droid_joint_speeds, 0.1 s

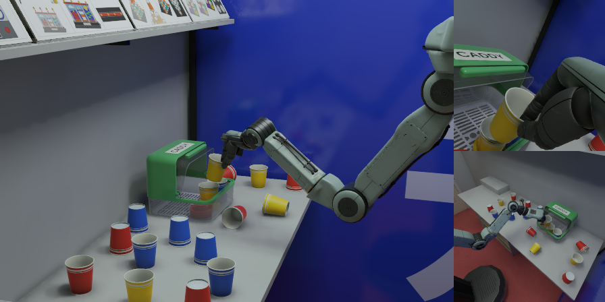R joints 0 28 98 -34 -73 48, 788 -106 195, 46 -12 -88, 56 -73 39, 0, tips 19 46 149, 23 60 150, 8 54 76, -13 52 68. Torso joints 652. Base. Camera -158 1530 742, 48 -84 -26, -87 -50 1

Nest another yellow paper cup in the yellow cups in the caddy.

[0.01, 0.10, -0.37, -0.16, 0.26, 0.34, 1.00, 0.000, 0.000, 0.000, 0.000, 0.000, 0.000, 0.000, 0.000, 0.000, 0.000, 0.000, 0.000, 0.000, 0.000, 0.000, 0.00]
